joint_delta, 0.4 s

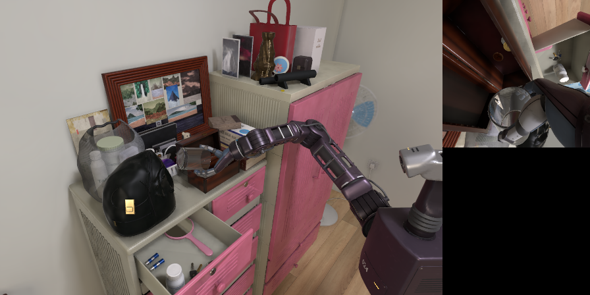R joints 141 57 -124 100 -106 51 81, 605 -305 1216, 95 -32 5, 18 39 -90, 73, tips 12 -1 105, 18 85 105, 3 82 106, -10 81 102, -23 81 89. Torso joints 612. Camera 561 464 1688, -3 -87 -49, -100 3 1

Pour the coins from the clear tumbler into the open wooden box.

R473538532540423481551485t500527500i500483503m500481499r500500500l500500500
